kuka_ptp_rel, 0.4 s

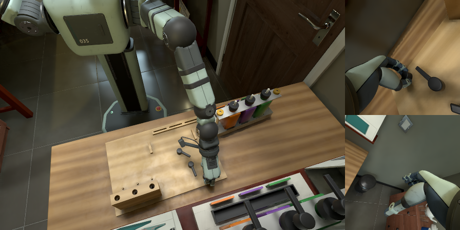R joints 170 37 41 88 78 -27 -37, 476 -330 1239, 1 1 -100, 96 -29 0, 81, tips 13 -10 103, 18 89 104, 3 90 105, -11 90 102. L joints 111 20 -10 73 -10 0 -10, 623 390 806, 0 0 -100, -99 -14 0, 15, tips 12 -25 104, 20 -53 105, 5 -53 105, -8 -34 51. Torso joints 697. Base. Camera 813 277 1536, -54 1 -84, 7 100 -3

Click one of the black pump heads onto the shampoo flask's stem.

R: PTP_REL {A1 0.07, A2 0.01, A3 0.02, A4 0.06, A5 0.04, A6 0.00, A7 0.03}
L: PTP_REL {A1 9.30, A2 0.43, A3 -2.67, A4 7.30, A5 3.73, A6 -0.91, A7 2.86}
L: GRIP(0.9)
L: SET_thumb({thumb_x -0.1, thumb_y 2.8, thumb_z 0.9})
L: SET_index({index_x 0.1, index_y -1.6, index_z 0.8})
L: SET_ring({ring_x 0.0, ring_y -1.0, ring_z -2.3})
